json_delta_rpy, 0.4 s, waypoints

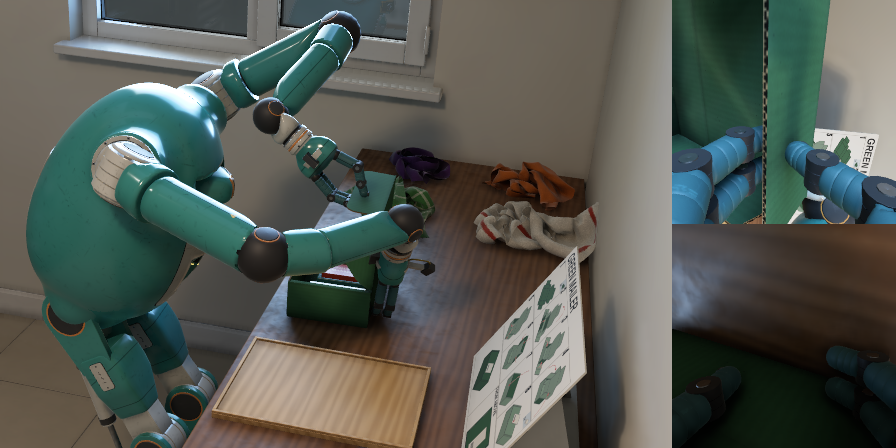R 531 -37 862, -18 40 -90, 15 -89 -43, 56, tips 0 -38 145, 12 36 146, -12 36 146. L 463 -14 1066, 82 -3 -57, 57 3 82, 2, tips 0 9 144, 12 -9 147, -12 -9 148. Base. Camera 771 -1723 1787, -18 89 -41, 97 23 7

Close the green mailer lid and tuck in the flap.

{"right": {"position": {"x": -0.1, "y": 0.0, "z": -0.8}, "rotation": {"roll": 0.0, "pitch": 0.1, "yaw": 0.0}, "thumb": {"thumb_x": 0.0, "thumb_y": 0.2, "thumb_z": 0.0}, "index": {"index_x": 0.0, "index_y": 0.5, "index_z": 0.1}, "middle": {"middle_x": 0.0, "middle_y": 0.1, "middle_z": 0.0}}, "left": {"position": {"x": -12.3, "y": -2.2, "z": 46.3}, "rotation": {"roll": -1.1, "pitch": 22.4, "yaw": -0.2}, "grip": 0.38, "thumb": {"thumb_x": 0.0, "thumb_y": 27.1, "thumb_z": 1.2}, "index": {"index_x": 0.0, "index_y": -23.0, "index_z": -0.8}, "middle": {"middle_x": 0.0, "middle_y": -23.6, "middle_z": -1.9}}, "base": {"forward": -0.7, "left": 0.2, "turn_left": 0.0}}
